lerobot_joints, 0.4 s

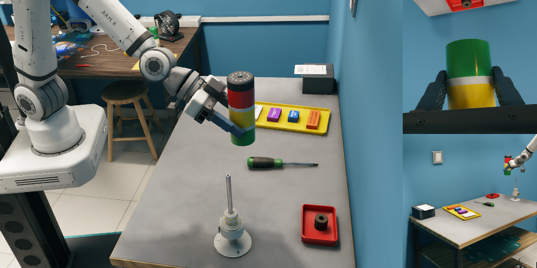R joints 29 14 121 -29 -11 25, 596 -274 275, 76 -32 -57, 38 92 0, 55. Torso joints 485. Camera 527 -986 748, -3 82 -57, 100 -3 -9
{"j1.pos": 29.0, "j2.pos": 13.5, "j3.pos": 121.2, "j4.pos": -28.7, "j5.pos": -11.1, "j6.pos": 24.6, "grip.pos": 50, "t1.pos": 485.5}

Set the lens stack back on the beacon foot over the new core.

{"j1.pos": 36.4, "j2.pos": 14.6, "j3.pos": 119.8, "j4.pos": -27.3, "j5.pos": -10.6, "j6.pos": 23.2, "grip.pos": 45, "t1.pos": 485.5}
